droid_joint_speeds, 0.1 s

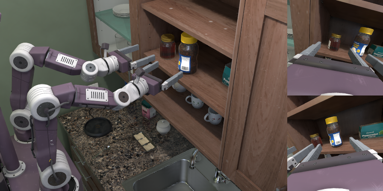R joints 7 -3 116 132 32 43, 575 -149 768, 96 28 0, 28 -96 0, 110. L joints -34 6 107 65 -43 123, 575 31 765, 100 6 -1, 6 -100 0, 109. Torso joints 993. Camera -76 -1086 1446, 41 71 -57, 86 -52 -3

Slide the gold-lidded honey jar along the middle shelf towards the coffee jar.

[0.00, 0.00, 0.00, 0.00, 0.00, 0.00, 0.00, 0.00, 0.00, 0.00, 0.00, 0.00, 0.00, 0.01, 0.000]
